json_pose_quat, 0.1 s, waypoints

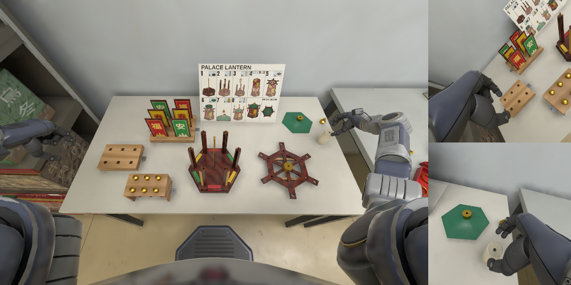R 584 -558 119, 11 30 -95, 94 -34 0, 52, tips 15 13 124, 24 80 125, 6 80 125, -10 40 66, -22 40 60. L 344 429 333, 0 1 -100, -97 26 1, 19, tips 15 -23 124, 16 -71 126, 7 -43 74, -10 -40 66, -22 -39 60. Base. Head 0 57. Camera 102 0 749, 54 0 -84, 0 -100 0
{"right": {"position": [0.584, -0.558, 0.119], "rotation": [0.094, -0.809, -0.565, -0.131], "gripper": 0.052, "thumb": [0.015, 0.013, 0.124], "index": [0.024, 0.080, 0.125], "middle": [0.006, 0.080, 0.125], "ring": [-0.010, 0.040, 0.066], "little": [-0.022, 0.040, 0.060]}, "left": {"position": [0.344, 0.429, 0.333], "rotation": [0.000, -0.608, 0.794, 0.004], "gripper": 0.019, "thumb": [0.015, -0.023, 0.124], "index": [0.016, -0.071, 0.126], "middle": [0.007, -0.043, 0.074], "ring": [-0.010, -0.040, 0.066], "little": [-0.022, -0.039, 0.060]}, "base": [0.000, 0.000, 0.000], "head": [0.001, 1.001]}

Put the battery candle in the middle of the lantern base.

{"right": {"position": [0.585, -0.559, 0.095], "gripper": 0.051, "thumb": [0.015, 0.014, 0.124], "index": [0.024, 0.080, 0.126], "middle": [0.006, 0.079, 0.125], "little": [-0.021, 0.040, 0.060]}, "left": {"position": [0.344, 0.430, 0.334], "rotation": [0.001, -0.607, 0.795, 0.004], "gripper": 0.020, "thumb": [0.016, -0.023, 0.124], "index": [0.015, -0.071, 0.125], "middle": [0.007, -0.043, 0.075], "ring": [-0.010, -0.041, 0.065], "little": [-0.021, -0.039, 0.060]}, "head": [0.003, 0.998]}
